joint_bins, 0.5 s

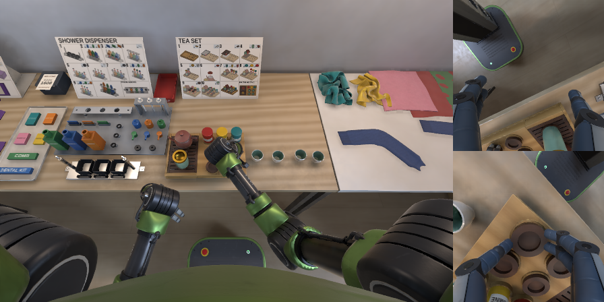R joints -36 6 90 -39 -87 -103, 472 -22 856, -1 0 -100, -74 67 0, 48, tips 0 -33 144, 12 32 146, -12 31 146. L joints -17 -33 134 -37 -87 -111, 282 230 917, 0 0 -100, 58 82 0, 126, tips 0 75 145, 12 -74 146, -12 -74 146. Torso joints 707. Base. Head 0 62. Camera 96 1 1694, 47 0 -88, 0 -100 0

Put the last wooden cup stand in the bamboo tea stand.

128 128 128 128 128 127 102 128 107 133 128 146 132 128 145 132 128 128 128 128 128 128 255 128 128 128 128 128 128 128 128 128 128 128 128 128 128 128
